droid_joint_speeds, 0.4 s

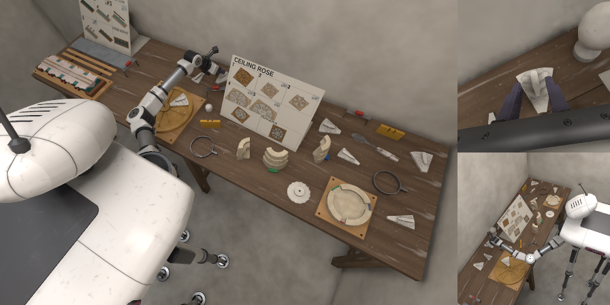R joints -62 75 77 74 103 56 8, 936 231 73, 64 -17 -75, -27 -96 -1, 38. Torso joints 652. Base. Camera 171 -348 965, 36 29 -89, 50 -86 -7

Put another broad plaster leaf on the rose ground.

[0.11, -0.06, 0.02, -0.17, 0.03, -0.11, 0.04, 0.66, 0.000, 0.000, 0.000, 0.000]
